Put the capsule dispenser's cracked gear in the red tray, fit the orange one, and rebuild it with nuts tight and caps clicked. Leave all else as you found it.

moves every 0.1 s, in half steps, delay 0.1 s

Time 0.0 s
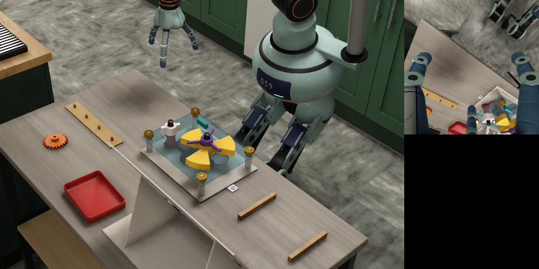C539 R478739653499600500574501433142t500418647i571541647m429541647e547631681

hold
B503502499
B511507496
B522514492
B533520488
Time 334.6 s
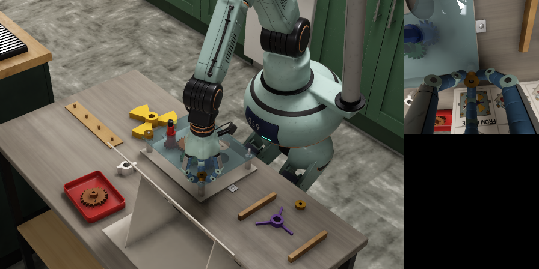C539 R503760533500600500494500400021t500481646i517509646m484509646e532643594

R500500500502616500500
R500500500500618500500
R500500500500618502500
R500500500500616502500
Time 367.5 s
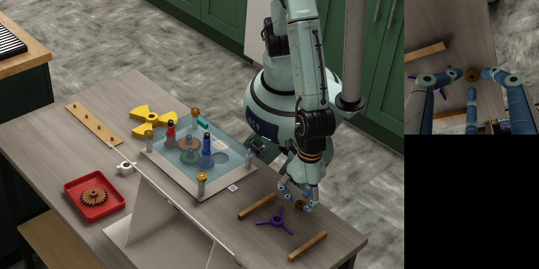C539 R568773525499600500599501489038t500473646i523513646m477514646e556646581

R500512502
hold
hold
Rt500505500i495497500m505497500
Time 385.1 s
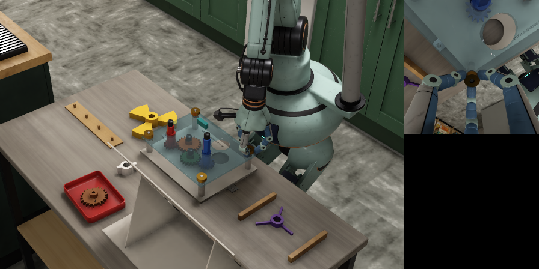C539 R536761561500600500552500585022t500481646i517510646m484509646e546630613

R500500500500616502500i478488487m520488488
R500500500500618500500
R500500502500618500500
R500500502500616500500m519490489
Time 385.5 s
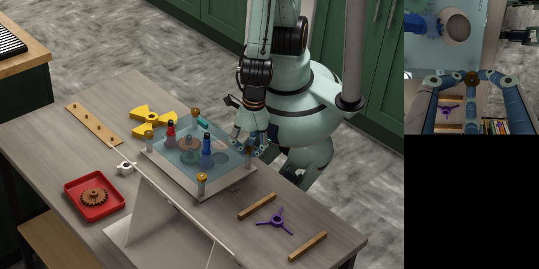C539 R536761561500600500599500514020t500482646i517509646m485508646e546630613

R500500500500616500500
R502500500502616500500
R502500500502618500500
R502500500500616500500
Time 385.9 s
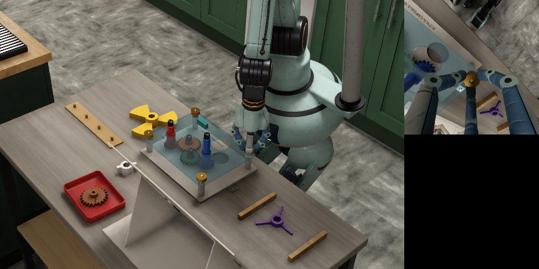C539 R536761561500600500573500432020t500482646i516509646m484507646e546630613

R502500500500616502500
R502500500500618502500
R502500500500618500500
R502500498500618500500
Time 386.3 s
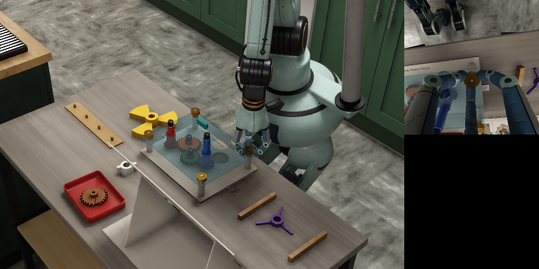C539 R536761561500600500493500400020t500482646i516510646m484507646e546630613

R502500498500618500500
R502500498500616500500
R502500498500616502500
R502500498500616502500
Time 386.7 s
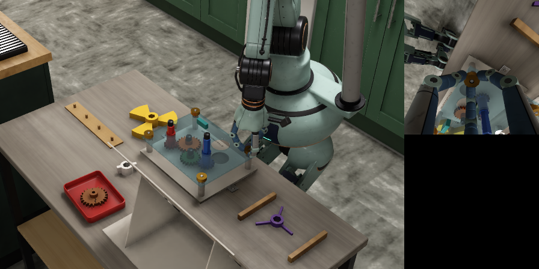C539 R536761561500600500418500443020t500482646i516510646m484507646e546630613

R502500498500618500500
R500500496500618500500
R500500496500616502500
R500500498500618502500
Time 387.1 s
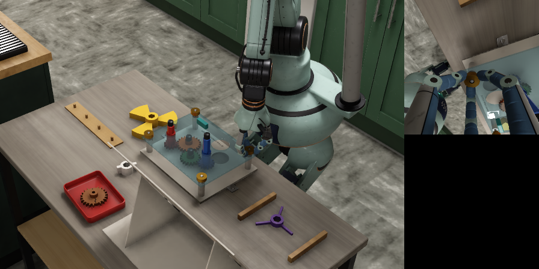C539 R536761561500600500404500528020t500482646i516510646m484508646e546630613

R500500498500618502500m521491488
R500500498500618502500
R500500498500616500500
R498500498500588500500
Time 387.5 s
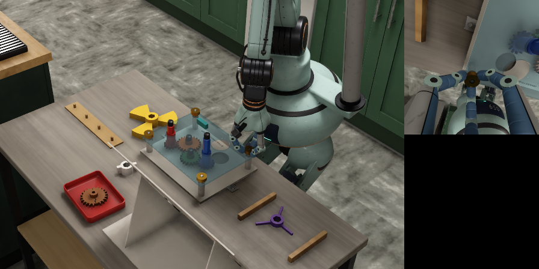C539 R536761561500600500462500592020t500482646i516510646m484508646e546630613

R498500498500544500500
hold
hold
Rt500512494i484491491m516492491
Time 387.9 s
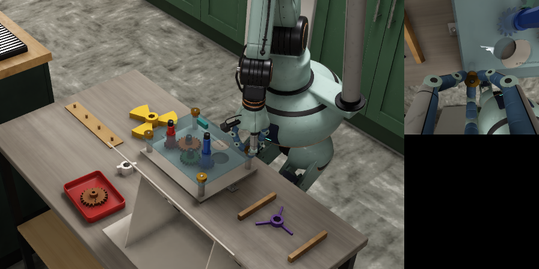C539 R536761561500600500491500600021t500482646i516510646m484508646e546630613

Rt500504499i494497498m506497498
Rt500499500i501500500m499500500
Rt500497500i503501500m498501500
R500500500t500495500i504502500m497502500
hold
Rt500498500
Rt500499500m498501500
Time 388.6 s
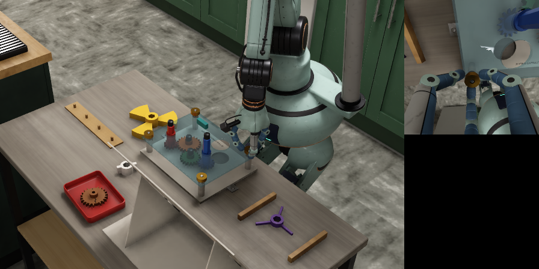C539 R536761561500600500491500600030t500477646i520512647m480510647e546630613

R500500500500492500500t500499500m498501500
R500500500500450500500i501500500m499501500
R500500500500406500500t500499500m499501500
R500500500500386500500t500499500
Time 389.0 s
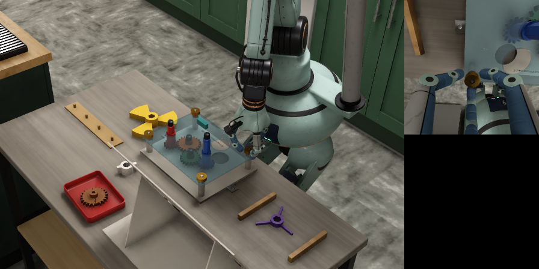C539 R536761561500600500455500590033t500476646i521513647m479512647e546630613

R500500500498384500500
R500500500498382498500
R500500500500384498500
R500500500500384500500
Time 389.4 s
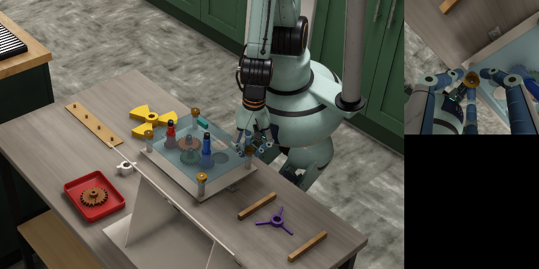C539 R536761561500600499405500533034t500475646i522513647m478512647e546630614

R500500500500382500500
R500500500500384498500
R500500500500384498500
R500500500500382500500
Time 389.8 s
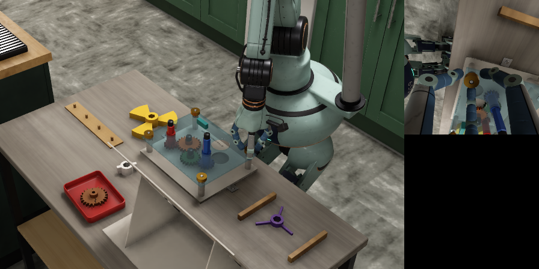C539 R536761561500600500415500447034t500475646i522513647m478512647e546630613

R500500500500384500500
R500500500500384498500
R498500500500384498500
R500500500500382500500
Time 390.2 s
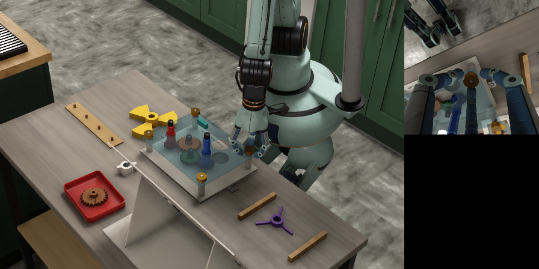C539 R536761561500600500488500401034t500475646i522513647m478512647e546630613

R500500500500382500500
R500500500500382498500
R500500500500382498500
R500500500498382500500
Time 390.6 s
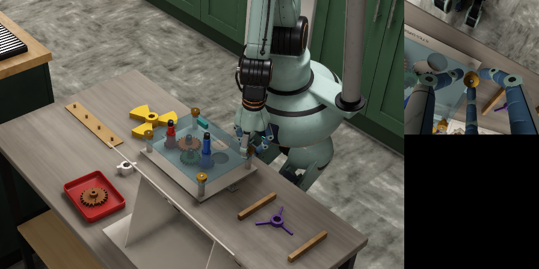C539 R536761561500600500570500428034t500475646i522513647m478512647e546630613

R500500500498384500500
R500500500500386500500
R500500500500384500500
R500500500500384498500
